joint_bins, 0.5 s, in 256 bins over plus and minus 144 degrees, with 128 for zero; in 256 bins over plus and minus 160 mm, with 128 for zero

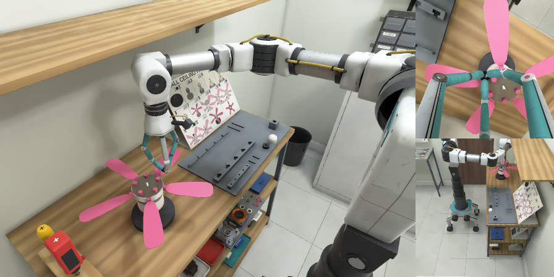R joints 86 10 -85 74 -96 93 157, 542 91 989, 0 0 -100, 6 100 0, 9, tips 0 -9 199, 10 5 199, -10 6 199. Torso joints 408. Base. Camera 95 470 1544, 47 -63 -61, -80 -60 0

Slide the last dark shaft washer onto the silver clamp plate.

128 123 128 121 127 127 126 0 128 128 128 128 128 128 128 128 128 128 128 128 128
